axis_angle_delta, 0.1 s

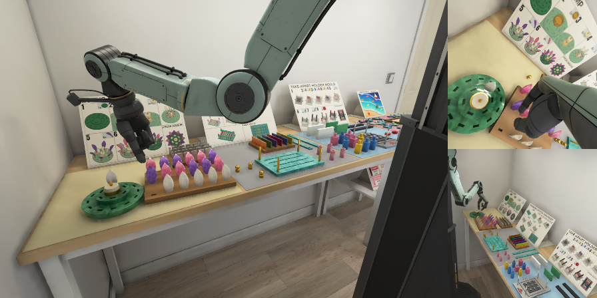R 592 -66 119, -38 22 -90, 42 -83 -37, 5, tips 19 39 148, 21 73 150, 8 53 89, -14 48 79. Base. Camera 208 425 357, 24 -90 -36, -97 -25 -2

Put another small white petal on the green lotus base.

position: -4.6 -0.7 -1.4; rotation: -0.30 0.08 -0.95 1.6; gripper: 0.5; thumb: 0.0 -0.1 0.0; index: 0.0 0.0 0.0; middle: 0.0 0.0 0.0; ring: 0.0 0.0 0.0
base: 0.0 0.0 0.0
